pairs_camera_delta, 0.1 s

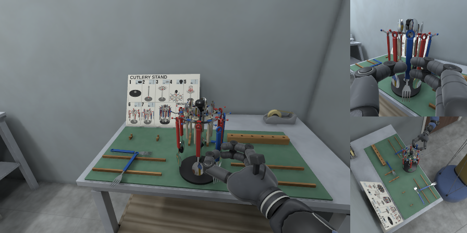R 125 98 516, -35 -38 86, 93 -20 30, 6, tips 0 -15 159, 15 13 160, -15 13 160. Base. Camera 504, -5 -89 -44

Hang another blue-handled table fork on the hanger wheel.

position x=-4 y=-9 z=+5 rotation rx=+0.2 ry=+0.6 rz=+0.2 grip=-6 thumb thumb_x=+0 thumb_y=+6 thumb_z=-3 index index_x=+0 index_y=-3 index_z=-1 middle middle_x=+0 middle_y=-5 middle_z=-2
